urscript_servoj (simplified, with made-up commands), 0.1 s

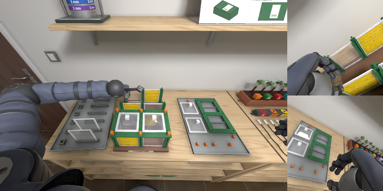R joints 68 96 -55 131 78 -69 39, 421 -372 350, 1 0 -100, 100 1 1, 18, tips 15 30 125, 24 63 125, 6 64 125, -10 40 66, -21 39 60. L joints 76 60 -87 121 37 -79 86, 534 265 221, 9 2 -100, -94 -33 -9, 20, tips 15 -29 125, 24 -64 125, 7 -64 125, -10 -40 66, -22 -39 59. Torso joints 837. Base. Head 18 44. Camera 129 25 693, 68 22 -70, 31 -95 0
right: servoj([1.1861, 1.6694, -0.9524, 2.2917, 1.3531, -1.2022, 0.6878])
right: rq_move(207)
right: set_thumb([0.015, 0.030, 0.125])
right: set_index([0.024, 0.063, 0.125])
right: set_middle([0.006, 0.064, 0.125])
right: set_ring([-0.010, 0.040, 0.066])
right: set_little([-0.021, 0.039, 0.060])
left: servoj([1.3239, 1.0525, -1.5216, 2.1090, 0.6454, -1.3861, 1.5047])
left: rq_move(203)
left: set_thumb([0.015, -0.029, 0.125])
left: set_index([0.024, -0.064, 0.125])
left: set_middle([0.007, -0.064, 0.125])
left: set_ring([-0.010, -0.040, 0.066])
left: set_little([-0.022, -0.039, 0.059])
set_torso([0.837])
set_base([0.000, 0.000, 0.0000])
set_head([0.3158, 0.7692])

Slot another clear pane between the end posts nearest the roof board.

right: servoj([1.1867, 1.6696, -0.9517, 2.2930, 1.3531, -1.2032, 0.6887])
left: servoj([1.3382, 1.1847, -1.4943, 2.1898, 0.7029, -1.3703, 1.4430])
left: rq_move(202)
left: set_thumb([0.015, -0.029, 0.124])
left: set_little([-0.021, -0.039, 0.059])
set_base([0.000, 0.000, -0.0005])
set_head([0.3143, 0.7691])
